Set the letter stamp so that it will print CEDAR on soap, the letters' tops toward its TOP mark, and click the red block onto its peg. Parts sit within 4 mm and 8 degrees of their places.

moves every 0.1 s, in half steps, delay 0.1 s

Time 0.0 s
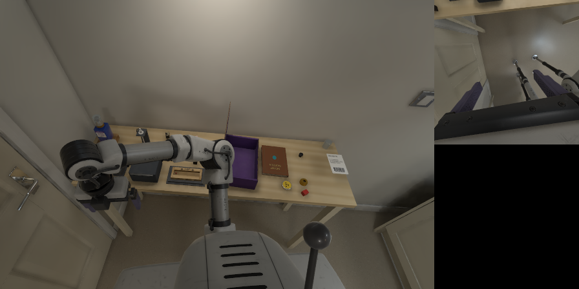C550 R435645317499600500600501508110e505631355

hold
B500501499
B501504498
B501509496
B502514493
B502518490
B503522488
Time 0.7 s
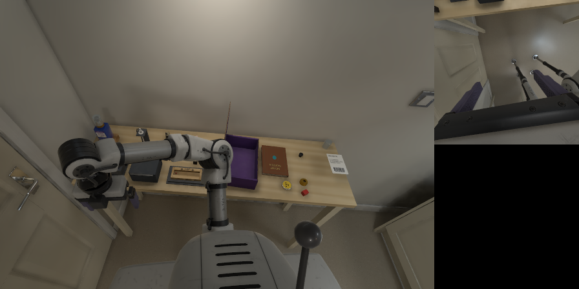C550 R433645318499600500600501507110e503631355

B504525487
B505529485
B505533483
B505536481
B506538480
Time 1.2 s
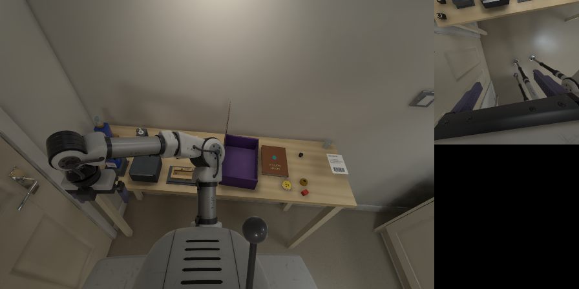C550 R424645323499600500600501502110e496631357

B506540478
B507542477
B507544477
B507545477
B507546476
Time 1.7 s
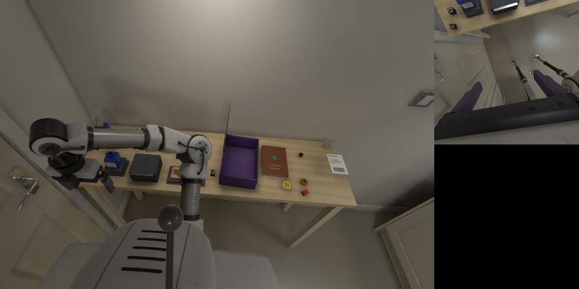C550 R411645332499600500600501494110e486631359

B507546475
B507545476
B507544477
B507543477
B507541478
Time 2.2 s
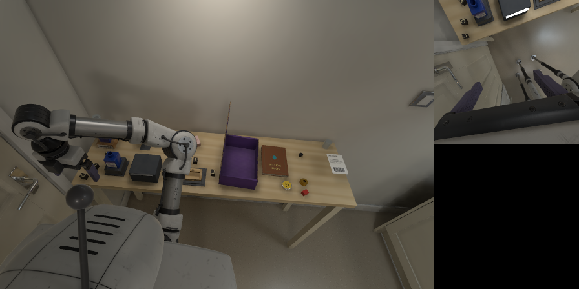C550 R398645342499600500599501485110e474631364

B506539479
B505537481
B505534482
B505531484
B504528485
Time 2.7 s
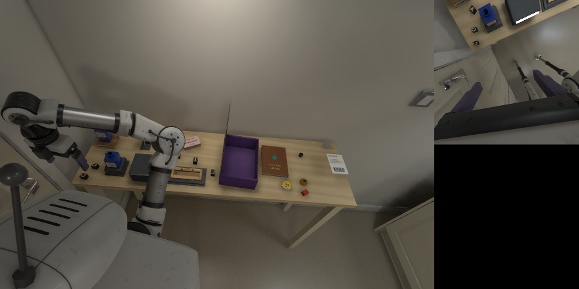C550 R387645353499600500597501478110e465631368

B503524487
B503519489
B503515492
B502511494
B501507497
